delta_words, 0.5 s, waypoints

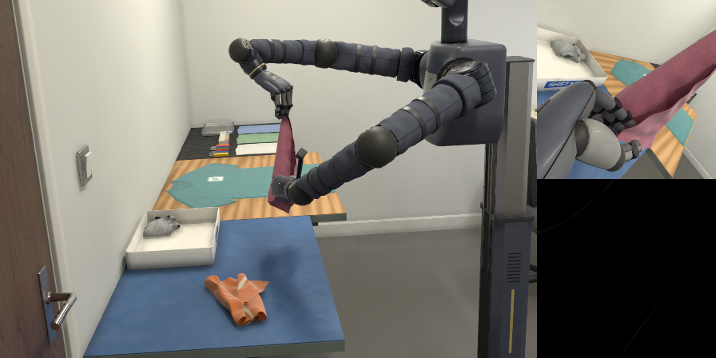R 27 320 1928, 9 98 15, 86 0 -51, 0, tips 14 44 124, 23 52 126, 4 47 125, -12 47 121, -28 49 109. L 49 521 1872, 41 25 88, 90 0 -43, 12, tips 15 -31 124, 21 -57 126, 4 -59 125, -12 -62 121, -28 -62 109. Base. Camera 748, -1 26 97, 100 6 0

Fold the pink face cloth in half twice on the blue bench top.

R right 0t503516493i497485494m501496498r500501500l500501500 L close 12t500492500i500510499m500510500r500508500l500510500 B500500500
